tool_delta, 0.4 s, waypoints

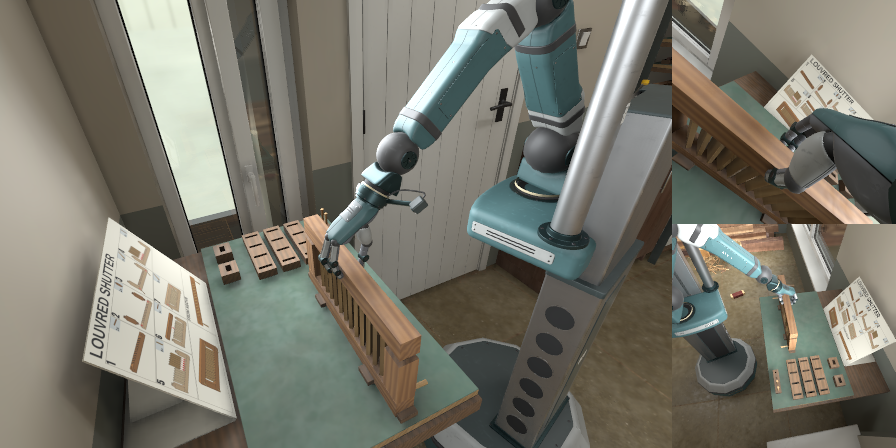R 3 445 546, 1 100 -1, -91 0 -41, 32, tips 15 22 124, 22 69 126, 4 69 125. Base. Camera 649, -3 53 85, 100 5 0

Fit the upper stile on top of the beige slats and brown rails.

R499500508500500500485t504535487i499477492m500487495 B500500500
